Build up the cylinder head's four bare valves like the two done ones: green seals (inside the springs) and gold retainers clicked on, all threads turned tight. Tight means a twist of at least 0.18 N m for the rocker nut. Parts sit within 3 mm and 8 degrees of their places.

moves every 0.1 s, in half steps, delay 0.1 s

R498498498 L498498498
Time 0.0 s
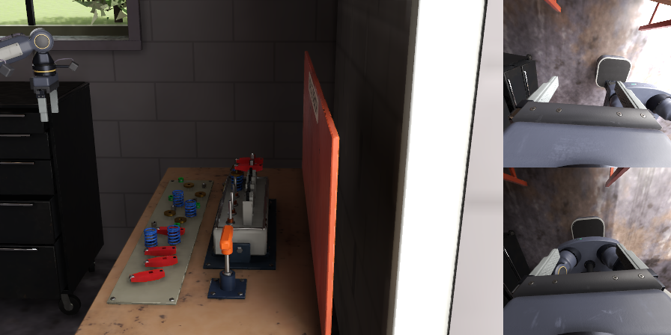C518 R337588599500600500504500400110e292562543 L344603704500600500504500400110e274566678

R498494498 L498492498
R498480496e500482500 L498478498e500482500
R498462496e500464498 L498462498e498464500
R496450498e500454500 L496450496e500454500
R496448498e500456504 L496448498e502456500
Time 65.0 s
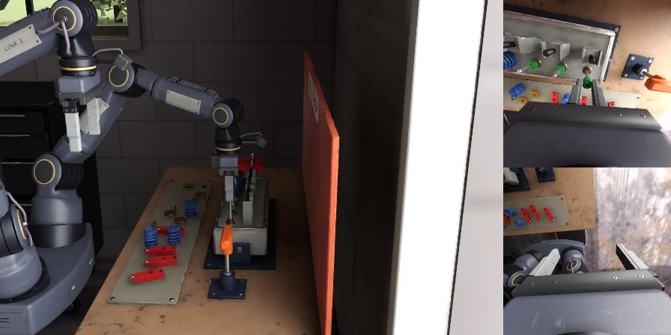C518 R420574529500600500496500400110e349547542 L485640622500600500499500400017e416565655

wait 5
L498498502
hold
hold
hold
L496510500
L496520500
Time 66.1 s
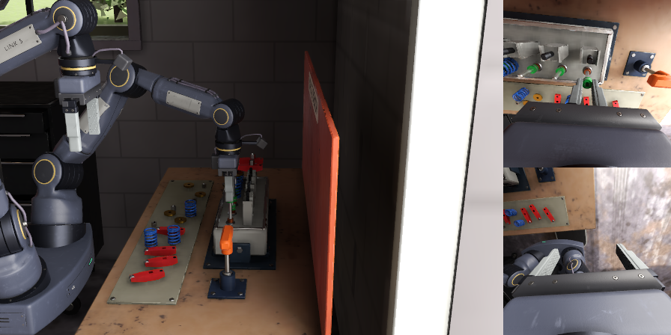C518 R420574529500600500496500400110e349547542 L485640622500600500495500400017e416565656

L498526502
L498528500
L498526500
L496526500
L496526500
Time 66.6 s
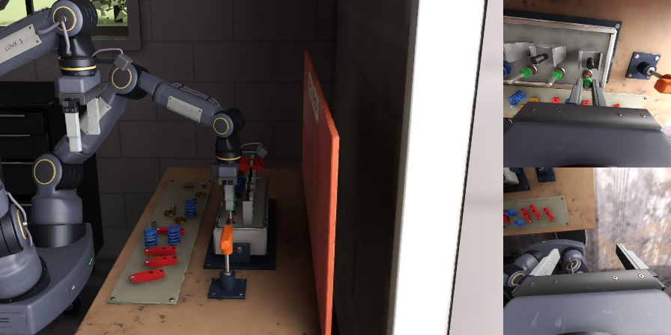C518 R420574529500600500496500400110e349547542 L485647622500600501495501400017e418566655

L498528500
L498540500
L498546500
L496542500
L496538500
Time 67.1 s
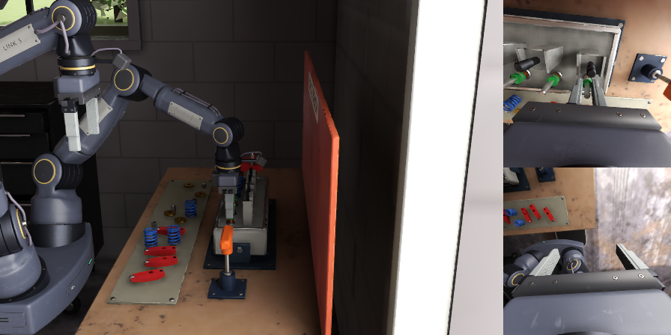C518 R419573529500600500496500400110e349546542 L485652622501600500495500400017e419567655

hold
hold
hold
L496524500
L496512500
L496504500
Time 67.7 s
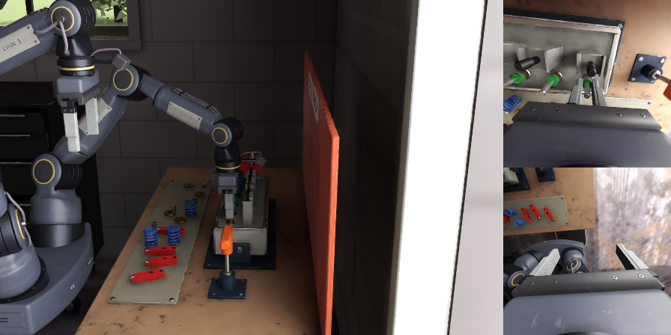C518 R419574529500600500496500400110e349547541 L485653622502600500495500400017e419567655

L496498500500500502510
hold
L496496500
hold
hold
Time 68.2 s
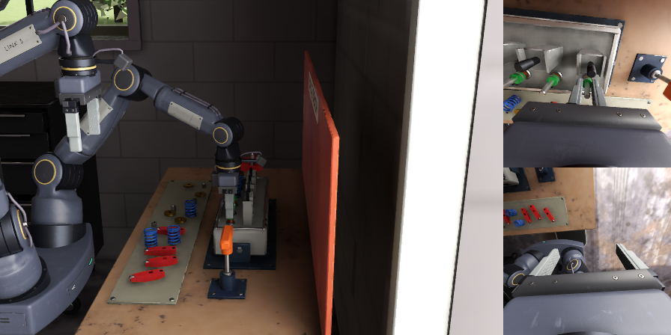C518 R420574529500600500496500400110e349547541 L485652622501600500495500400017e419567655

hold
hold
L498488500
L498472500
L498450500
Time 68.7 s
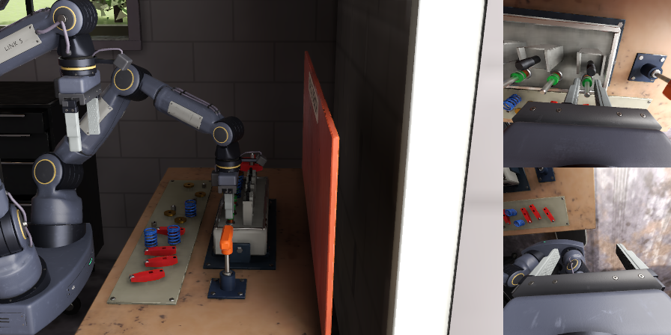C518 R420574529500600500496500400110e349547542 L485651622500600500495500400027e419567655

L496434500500500500520
L488414503
L471408507
L437434515
L406470522
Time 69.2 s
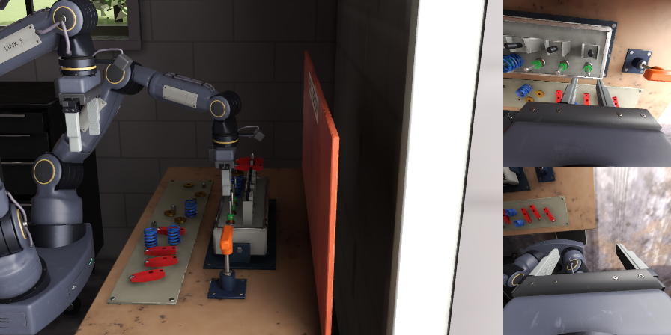C518 R420574529500600500496500400110e349546542 L483633623501600500495500400042e412562657

L390498526
L390516526
L394530524
L396540523
L400548523
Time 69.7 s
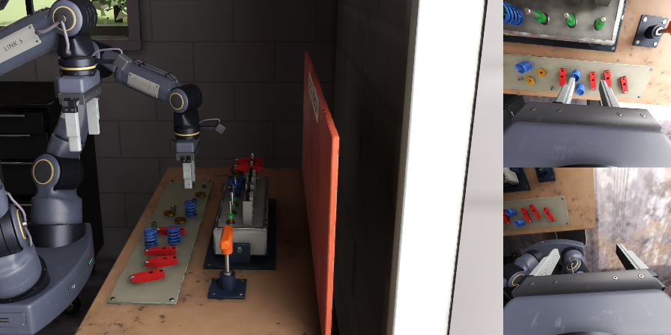C518 R419574529500600500496500400110e349547541 L456633629501600500495500400047e391552667

L406558522
L416572519
L429578516
L451570511
L471558507
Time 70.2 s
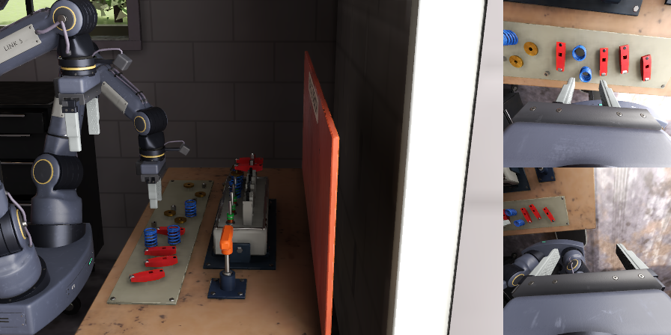C518 R419574529500600500496500400110e349547541 L433650634501600500495500400047e379550674

L484544502
L492528501
L496516500
L498508500
hold
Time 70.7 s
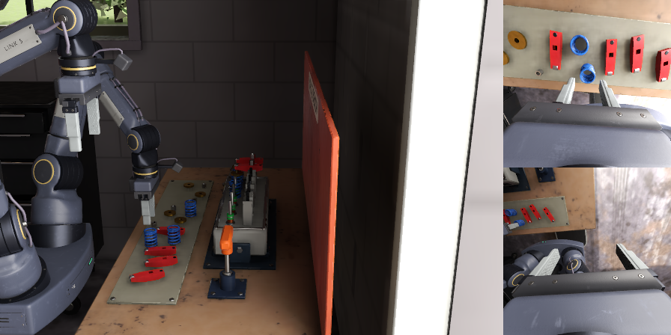C518 R420574529500600500496500400110e349547541 L429661635500600500495500400047e383551672

hold
hold
L498518500
L498536500
L498544500
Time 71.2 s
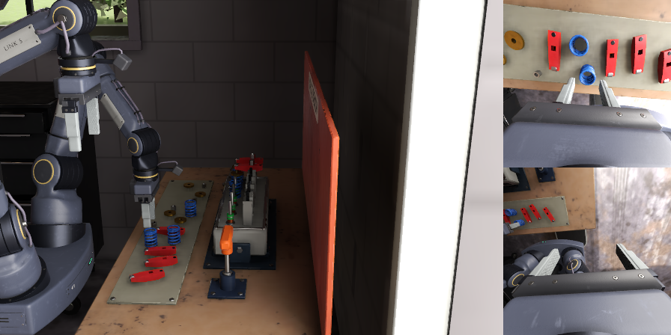C518 R419574529500600500496500400110e349546541 L429664635500600500495500400047e384551671

L498540500
L498532500
L498520500
L498508500
hold
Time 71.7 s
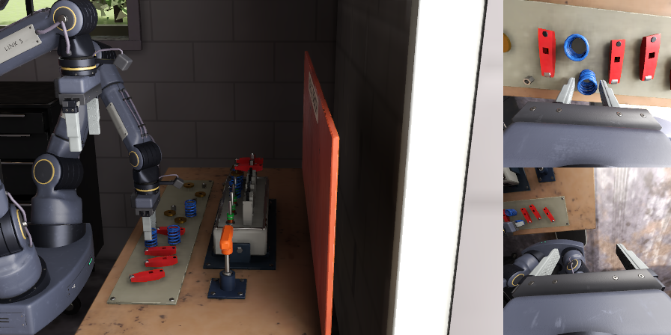C518 R420574529500600500496500400110e349547541 L429672635500600500495500400047e392553668

hold
L498498500500500500460
L500500500500500500460
L500500500500500500460
hold
L498500500500500500460
L498500500500500500490
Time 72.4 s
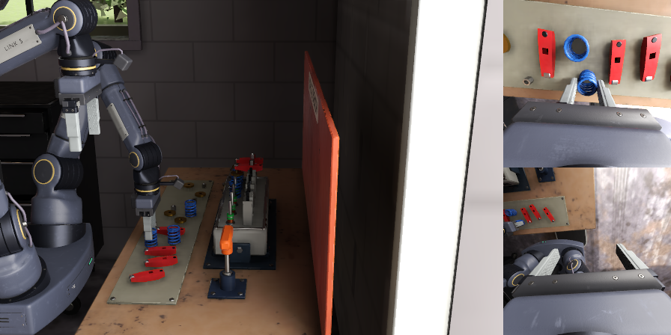C518 R420574529500600500496500400110e349547541 L429672635500600500495500400037e393553668

L498500500500500500490
L498500500500500500490
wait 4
L498486500
L498472500
L502450500
L508434499
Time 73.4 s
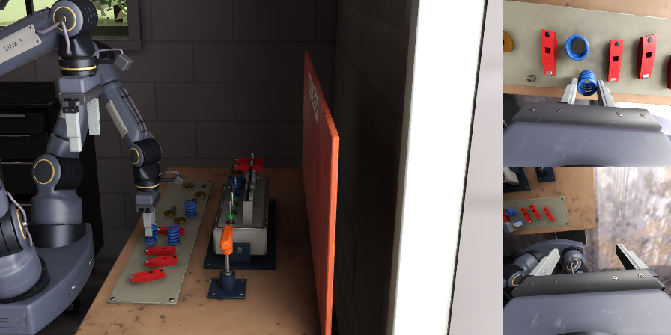C518 R420574529500600500496500400110e349547541 L429669635500600500495500400036e390552669

L524420495
L539412490
L557414486
L569426484
L576436482
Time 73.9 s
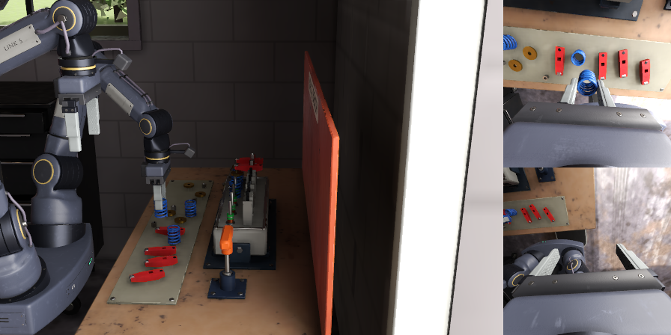C518 R419574529500600500496500400110e349547541 L439647632500600500495500400036e383551672

L582442481
L586450481
L590454480
L592462480
L594466480
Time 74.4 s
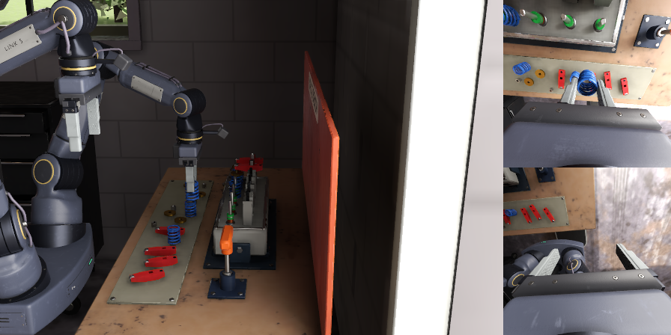C518 R420574529500600500496500400110e349547541 L462633627499600500495500400036e395553666

L586476481
L577484484
L561496487
L547506489
L525516493
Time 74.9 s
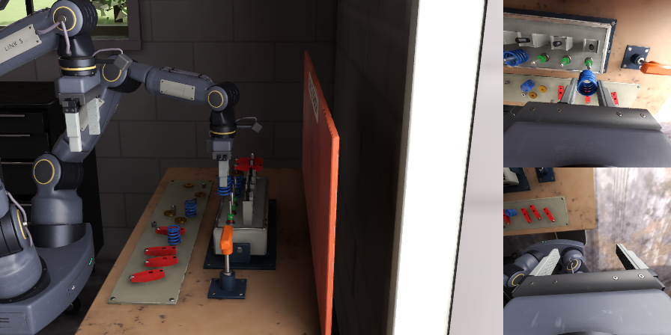C518 R420574529500600500496500400110e349547542 L483630623499600501495500400036e412561656

L508522499
L498526502
L496526502
L498516500
hold
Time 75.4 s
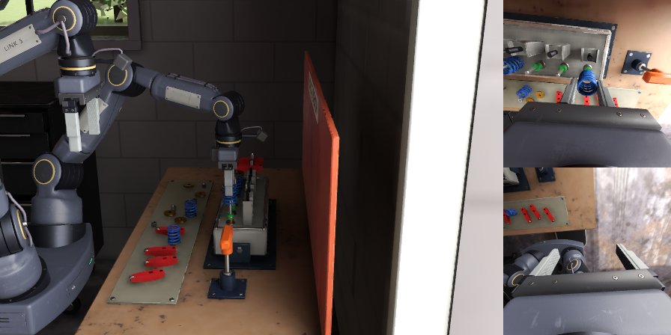C518 R420574529500600500496500400110e349547542 L485636622500600501495500400036e415564655

hold
hold
L498510500
L498522500
L498530500
L496528502
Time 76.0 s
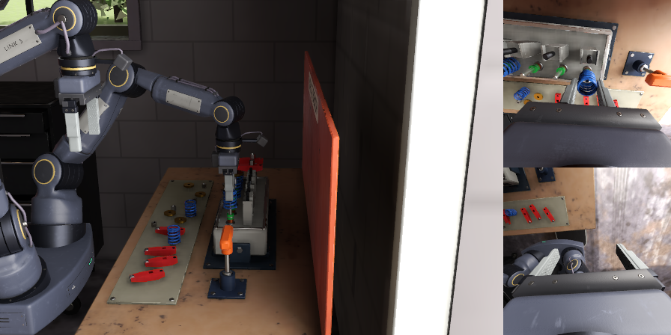C518 R420574529500600500496500400110e349547542 L485640622500600500495500400036e416565655

L498526502
L498526502
L498528500
L498526500
L496518500
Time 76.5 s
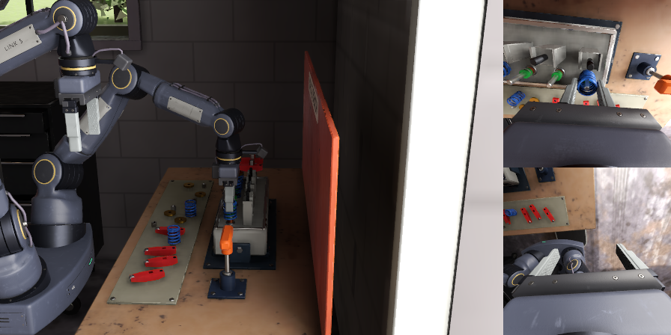C518 R420574529500600500496500400110e349547542 L486647622500600500495500400036e418566655

L498510502
L498506502
L498504500
hold
hold
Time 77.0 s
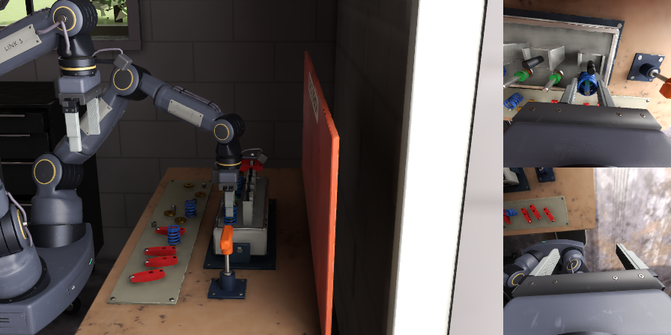C518 R420574529500600500496500400110e349546542 L485650622500600500495500400036e419567655

L498500500498500500510
L498500500498500500508
L498500500500500500500
hold
L498490500
L498478502
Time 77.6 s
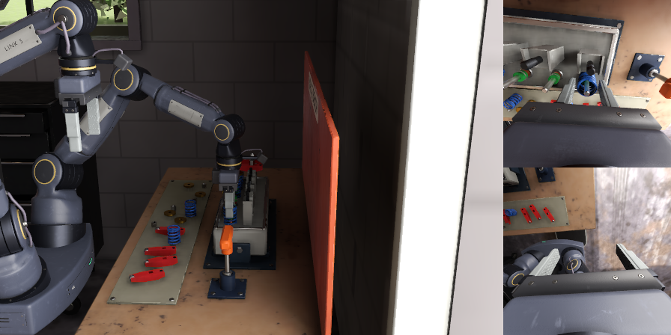C518 R420574529500600500496500400110e349547542 L485650622500600500495500400044e419567655

L496460502500500500503
L498442500
L490430503
L477420509
L454442519e457472529
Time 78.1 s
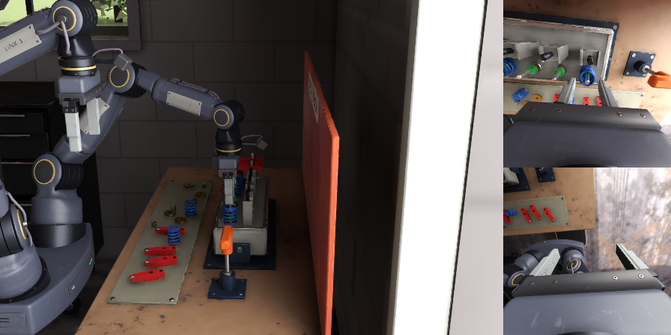C518 R420574529500600500496500400110e349547542 L485639622500600500495500400044e416564655

L431484528
L418522537500500500500
L414540538
L417548535
L419556533
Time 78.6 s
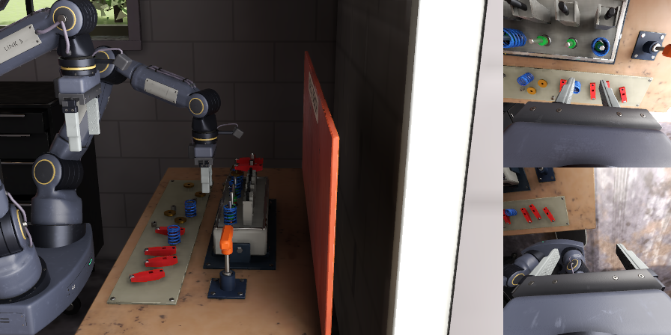C518 R419574529500600500496500400110e349547541 L468636629500600500495500400047e401556665

L423560531
L427564530
L439562527
L456554519
L469544511
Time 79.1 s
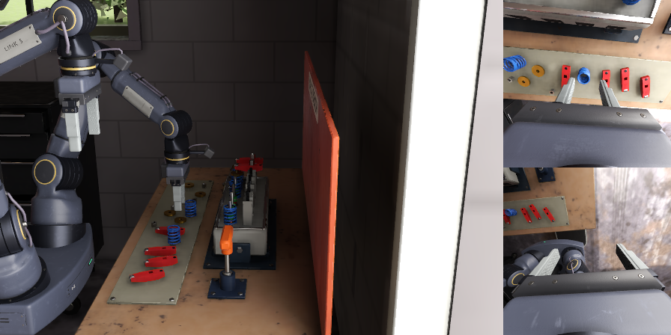C518 R419574529500600500496500400110e349547541 L449653637500600500495500400047e391553671

L483532506
L490520503
L496510502
L496504502
hold
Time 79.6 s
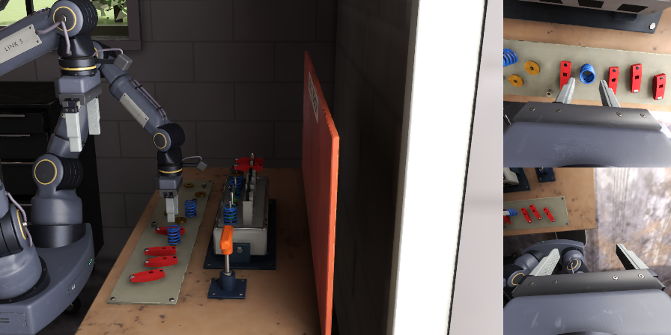C518 R420574529500600500496500400110e349547541 L445661639500600500495500400047e392553671

hold
hold
L498516498
L498536498
L498544500
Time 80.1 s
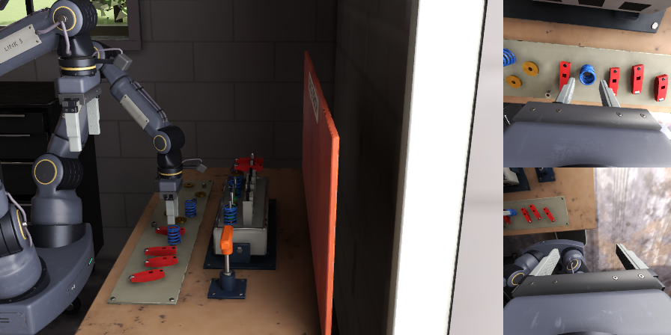C518 R420574529500600500496500400110e349547541 L444664639500600500495500400047e393554671

L500542502
L498532500
L496518500
L498506500
L498502500
